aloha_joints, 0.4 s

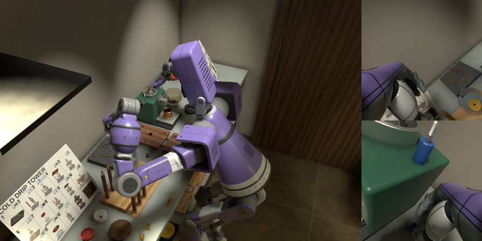R joints 110 57 -93 44 120 -59 -46, 586 -470 61, -17 3 -98, 90 42 -14, 25, tips 15 27 124, 24 67 126, 7 67 125, -10 40 66. L joints 108 59 -24 125 85 -115 44, 418 250 384, 0 0 -100, -99 15 0, 43, tips 15 -18 124, 24 -75 126, 6 -76 125, -10 -40 66. Torso joints 367. Base. Camera -245 1096 1313, 30 -71 -64, -92 -40 1
[1.886, 1.035, -0.421, 2.179, 1.480, -2.008, 0.772, 0.44, 0.015, -0.018, 0.124, 0.024, -0.075, 0.126, 0.006, -0.076, 0.125, -0.010, -0.040, 0.066, 1.912, 1.002, -1.625, 0.771, 2.100, -1.029, -0.809, 0.26, 0.015, 0.027, 0.124, 0.024, 0.067, 0.126, 0.007, 0.067, 0.125, -0.010, 0.040, 0.066, 0.367, 0.000, 0.000, 0.000]

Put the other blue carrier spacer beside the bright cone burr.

[1.886, 1.035, -0.421, 2.178, 1.480, -2.008, 0.772, 0.44, 0.015, -0.019, 0.124, 0.024, -0.075, 0.126, 0.006, -0.076, 0.125, -0.010, -0.040, 0.066, 1.889, 0.993, -1.615, 0.756, 2.105, -1.016, -0.823, 0.26, 0.015, 0.027, 0.124, 0.024, 0.067, 0.126, 0.007, 0.067, 0.125, -0.010, 0.040, 0.065, 0.367, 0.000, 0.000, 0.000]
